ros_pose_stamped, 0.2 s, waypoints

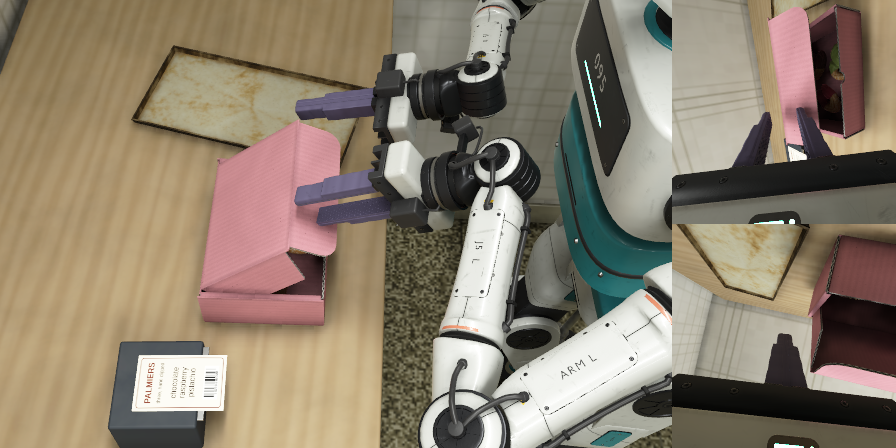R 478 -183 147, 93 -17 -34, 15 98 -9, 0. L 462 24 197, 83 -20 -52, -53 3 -85, 40. Base. Camera 443 661 1094, -1 -56 -83, -100 1 0
right_pose: {position: {x: 0.4784, y: -0.1828, z: 0.1472}, orientation: {x: 0.038, y: 0.816, z: -0.079, w: 0.571}}
right_gripper: {position: 0.0000}
left_pose: {position: {x: 0.4617, y: 0.0243, z: 0.1969}, orientation: {x: -0.573, y: 0.658, z: -0.399, w: 0.284}}
left_gripper: {position: 0.0403}
base: {forward: 0.0000, left: 0.0000, turn_left: 0.000}

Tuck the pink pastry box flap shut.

right_pose: {position: {x: 0.5061, y: -0.1818, z: 0.1519}, orientation: {x: 0.004, y: 0.857, z: -0.075, w: 0.509}}
left_pose: {position: {x: 0.4597, y: 0.0253, z: 0.1908}, orientation: {x: -0.573, y: 0.657, z: -0.399, w: 0.284}}
left_gripper: {position: 0.0406}
base: {forward: -0.0002, left: 0.0000, turn_left: 0.000}
